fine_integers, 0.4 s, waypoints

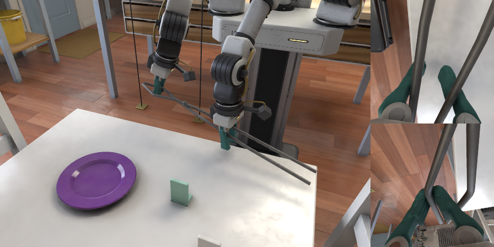R 453 -255 831, -1 -29 -96, 100 3 -2, 0. L 528 -18 766, 2 9 -100, 97 -22 0, 18. Camera 1098 109 1227, -75 -33 -58, -39 92 -1
45334,-25521,83106,20321,21054,-3192,0,52843,-1768,76628,-24132,-19229,-1123,1809

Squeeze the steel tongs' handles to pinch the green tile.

40174,-24426,81240,23106,19120,-1931,0,53041,-2385,77157,-25847,-16224,-2542,1800
